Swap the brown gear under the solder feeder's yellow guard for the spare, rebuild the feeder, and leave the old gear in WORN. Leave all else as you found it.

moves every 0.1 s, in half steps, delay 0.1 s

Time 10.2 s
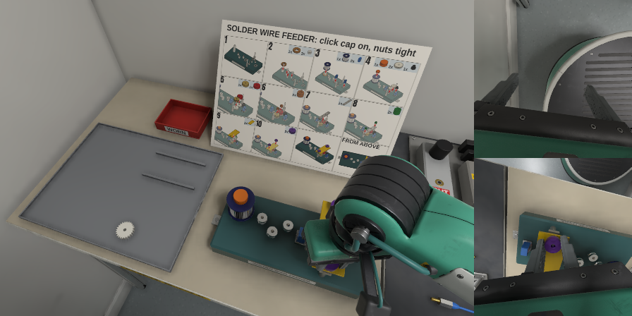C553 R528620285500600500404500471025e595564221 L384754258505599515591502459110e352639185

R497498497500384500500
R497498497500382500500
R497498497500384500500
R497498497500384500500e498492504
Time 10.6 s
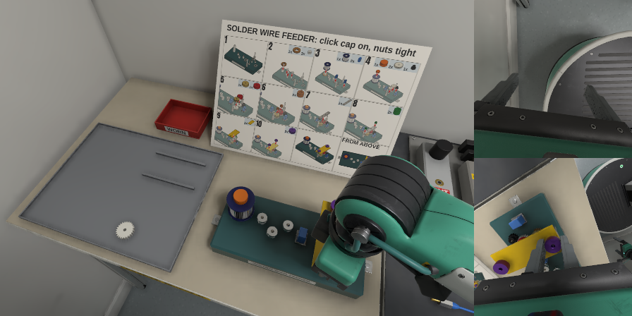C553 R528620285500600500460500408025e595564221 L384754258505599515591502459110e352639185

R497498497500382500500
R497498497500382500500
R497498497500384500500
R497498497500384500500
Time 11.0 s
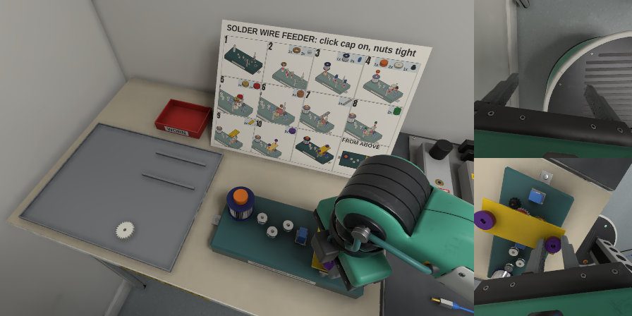C553 R528620285500600500544500410025e596563222 L384754258505599515591502459110e352639185

R497498497500384500500e502490501
R497498497500384500500
R497498497500384500500
R497498497500388500500
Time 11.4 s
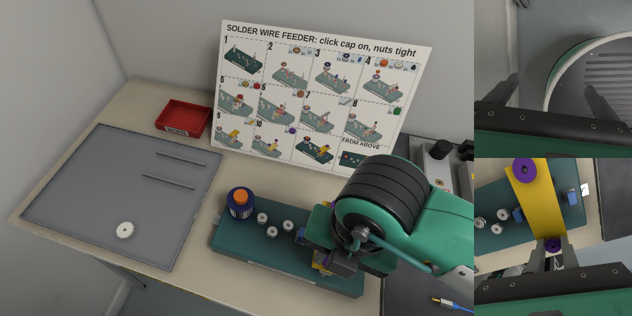C553 R528620285500600500597500476025e596562222 L384754258505599515591502459110e352639185

R497498497500410500500
R497498497500436500500
R497498497500466500500
hold
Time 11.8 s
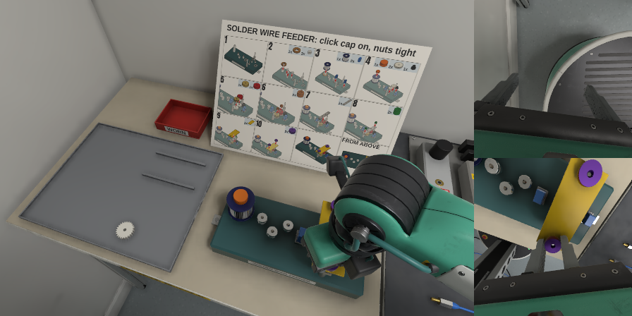C553 R528620285500600500594500534025e596562222 L384754258505599515591502459110e352639185

hold
R497498497500500500510
R497498497500500500509
hold
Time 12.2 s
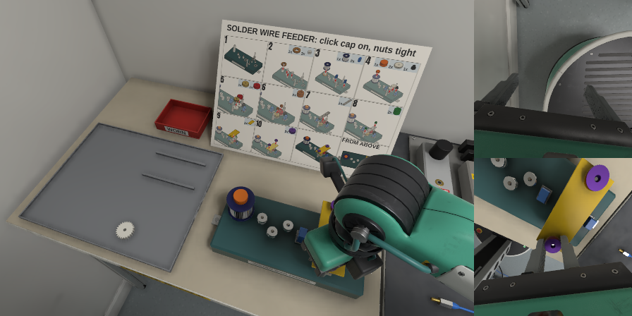C553 R528620285500600500593500536035e596562222 L384754258505599515591502459110e352639185

hold
R498498499500506500500
R498498499500534500500
R498498499500566500500e499498502
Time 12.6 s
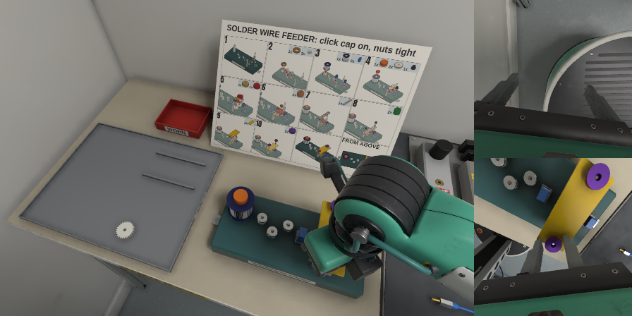C553 R528620285500600500595500531034e596562222 L384754258505599515591502459110e352639185

R498498499500592500500
R498498499500608500500
R498498499500614500500
R497498497501616498500e499500502
